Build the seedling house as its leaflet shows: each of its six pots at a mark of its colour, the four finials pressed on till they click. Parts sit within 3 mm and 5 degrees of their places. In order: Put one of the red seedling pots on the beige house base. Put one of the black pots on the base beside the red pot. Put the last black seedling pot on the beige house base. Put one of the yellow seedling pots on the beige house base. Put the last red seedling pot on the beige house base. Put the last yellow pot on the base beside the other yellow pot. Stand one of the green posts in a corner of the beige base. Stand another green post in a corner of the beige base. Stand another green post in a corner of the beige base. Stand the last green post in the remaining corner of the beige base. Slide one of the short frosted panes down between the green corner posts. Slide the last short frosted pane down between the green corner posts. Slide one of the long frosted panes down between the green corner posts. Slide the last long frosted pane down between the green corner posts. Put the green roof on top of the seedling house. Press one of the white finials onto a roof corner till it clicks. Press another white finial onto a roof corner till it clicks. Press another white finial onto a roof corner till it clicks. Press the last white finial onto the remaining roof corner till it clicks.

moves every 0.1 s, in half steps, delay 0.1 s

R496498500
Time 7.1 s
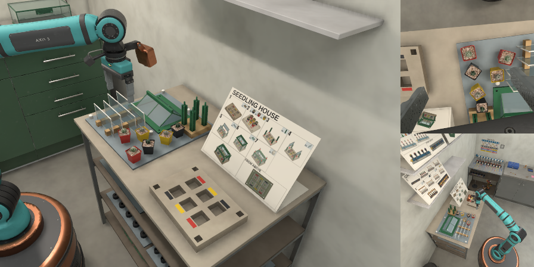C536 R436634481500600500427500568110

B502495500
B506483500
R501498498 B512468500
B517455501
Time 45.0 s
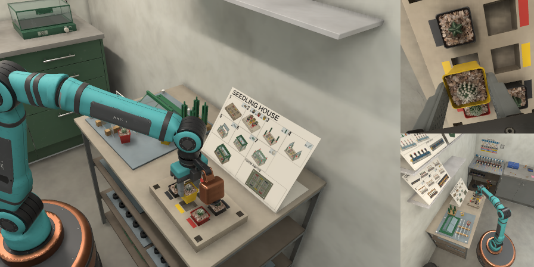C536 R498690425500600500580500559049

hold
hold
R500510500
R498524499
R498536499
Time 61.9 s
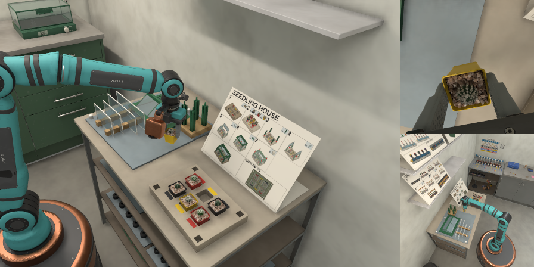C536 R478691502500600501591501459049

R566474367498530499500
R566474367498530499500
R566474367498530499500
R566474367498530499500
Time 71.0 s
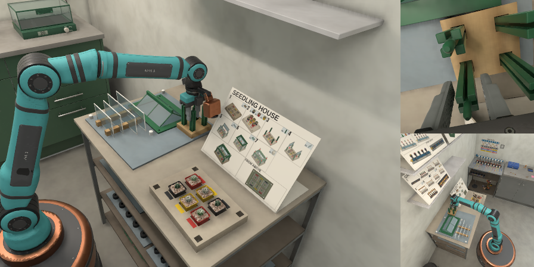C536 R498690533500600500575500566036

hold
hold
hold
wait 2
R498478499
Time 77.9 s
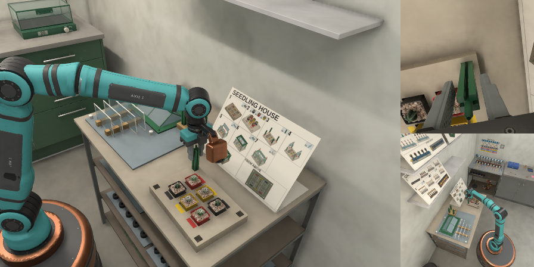C536 R503689469500600500580500560033

R496394505
R492386527
R487396557
R479424593500498500500
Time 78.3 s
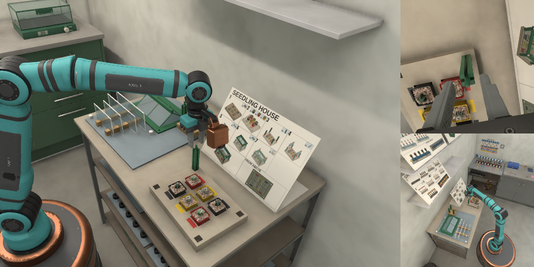C536 R502673471501600500580499560033

R476454619500496500500
R470478634
R470490640500496500500
R469494642502496501500
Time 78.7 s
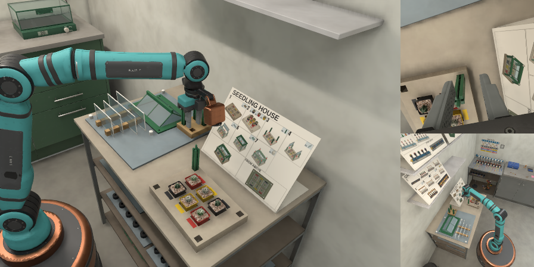C536 R499666489501600499579500561033

R469496642502496501500
R469498642502496501500
R469500642502496501500
R469500642502494501500
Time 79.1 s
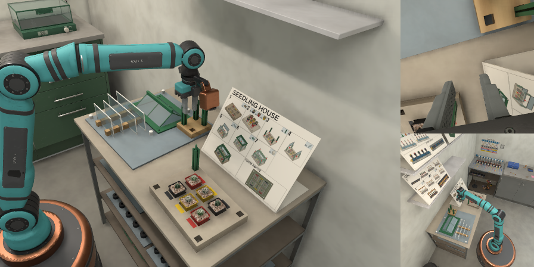C536 R494666512500600500578500563033

R470504640
R469514636502496501500
R474524625
R480534591502498501500
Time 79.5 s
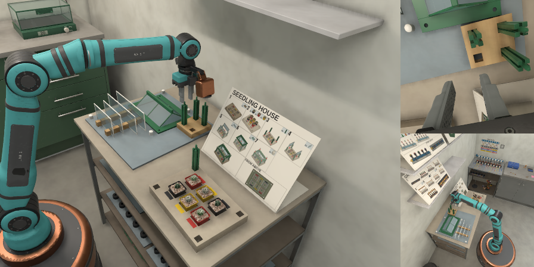C536 R490667535500600500576500565033

R487538555
R493530525
R495514509
hold
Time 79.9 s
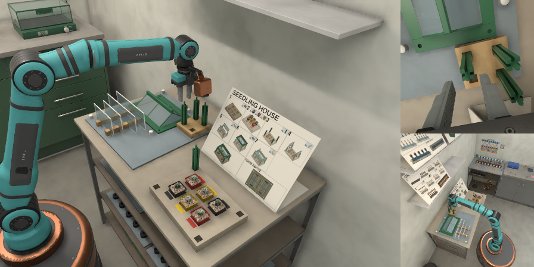C536 R488673544500600500576500565033

hold
hold
R498508499501498498503
R498518499
R498528499
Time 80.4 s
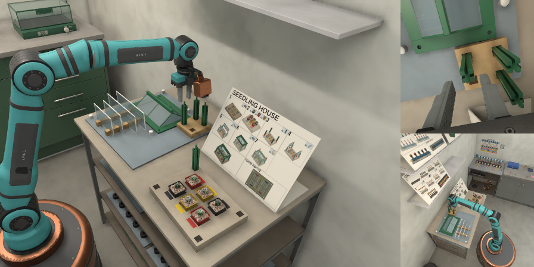C536 R488673545500600501576500565037

R498532499498500499500
R498532499
R496532499
R496532499
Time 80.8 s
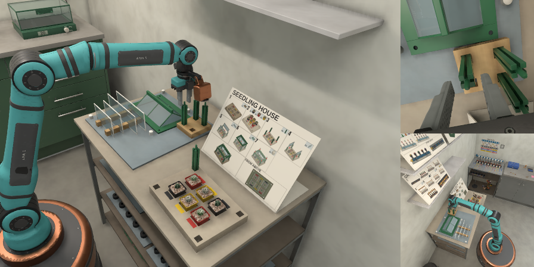C536 R488679544500600500575500566036

R498530499
R498532499
R498532499
R497532501
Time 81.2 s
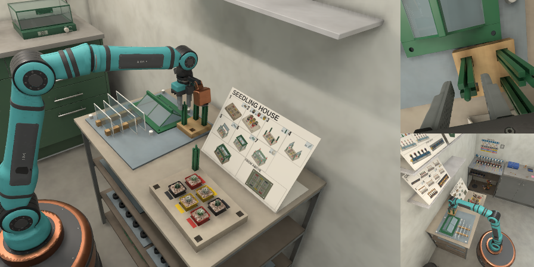C536 R488684544500600500575500566036

R497528501
hold
R496508499
hold
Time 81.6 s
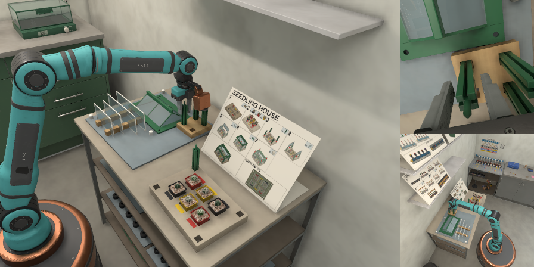C536 R488689544500600500575500566036

hold
hold
hold
R497498501500500500463
hold
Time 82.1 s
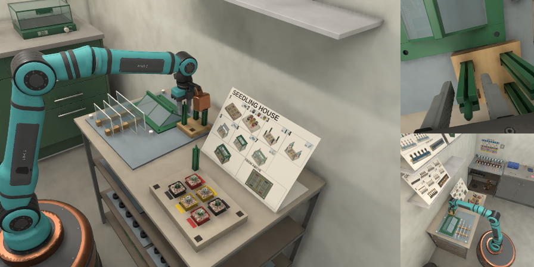C536 R488690544500600500575500566036

hold
hold
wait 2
R498478499
R499458497
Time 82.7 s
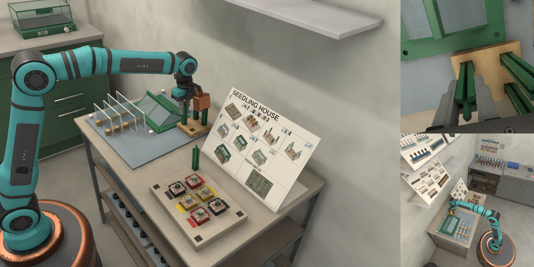C536 R488690544500600500575500566019

R505430481
R513418460
R529428425
R539448397500502500500
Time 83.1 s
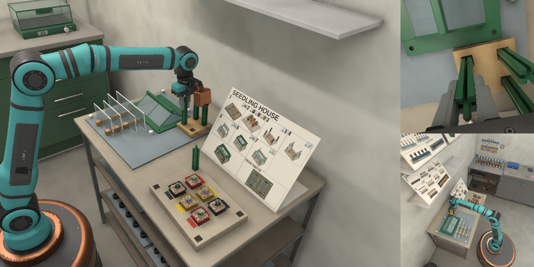C536 R489682542500600500575500566020

R548470379500502500500
R552484370500504500500
R553490368
R553494368
